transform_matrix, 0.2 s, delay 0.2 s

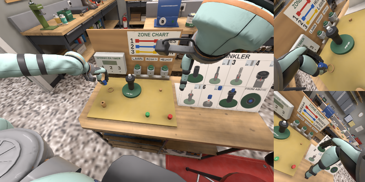R 404 -15 322, 0 0 -100, 100 0 0, 81, tips 13 -10 103, 18 89 104, 3 90 105. L 461 360 136, 0 0 -100, -99 14 0, 15, tips 14 -24 104, 18 -51 105, 3 -52 106. Camera 145 30 527, 59 25 -76, 34 -94 -5
right matrix: -0.001 1.000 -0.002 0.404 1.000 0.001 -0.002 -0.015 -0.002 -0.002 -1.000 0.322; gripper: 0.081; thumb: 0.013 -0.010 0.103; index: 0.018 0.089 0.104; middle: 0.003 0.090 0.105
left matrix: -0.141 -0.990 -0.004 0.461 -0.990 0.141 0.004 0.360 -0.003 0.004 -1.000 0.136; gripper: 0.015; thumb: 0.014 -0.024 0.104; index: 0.018 -0.051 0.105; middle: 0.003 -0.052 0.106

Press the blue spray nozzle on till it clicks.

right matrix: -0.001 1.000 -0.002 0.405 1.000 0.001 0.000 -0.015 0.000 -0.002 -1.000 0.322
left matrix: -0.417 -0.909 -0.006 0.499 -0.909 0.417 0.000 0.296 0.002 0.005 -1.000 0.170; gripper: 0.000; thumb: 0.014 -0.033 0.102; index: 0.017 -0.045 0.103; middle: 0.003 -0.047 0.104
